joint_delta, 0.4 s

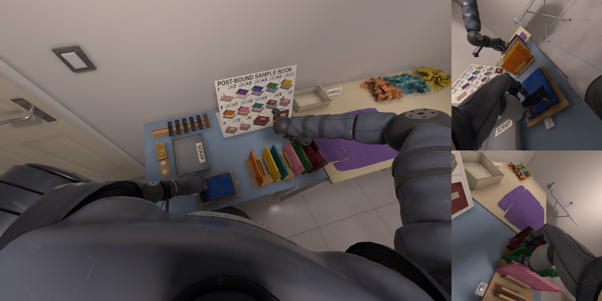R joints 79 22 -124 84 51 -89 139, 545 -234 103, -1 -19 -98, 48 -86 16, 15, tips 15 33 124, 24 62 125, 7 62 125, -10 40 66, -22 39 59. L joints -11 66 -61 127 -26 -19 42, 235 155 68, 24 -11 -96, -46 86 -21, 10, tips 15 -29 125, 16 -64 125, 7 -44 67, -10 -42 59, -22 -40 53. Torso joints 845. Base. Head 13 63. Camera 112 14 736, 44 11 -89, 23 -97 0

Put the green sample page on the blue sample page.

R500498500500500498502503t500498500i500501500m499500500r500500500l500500500 L505477493465504511490490t501493499i501506499m500500500r500500500l501500501 B500500500
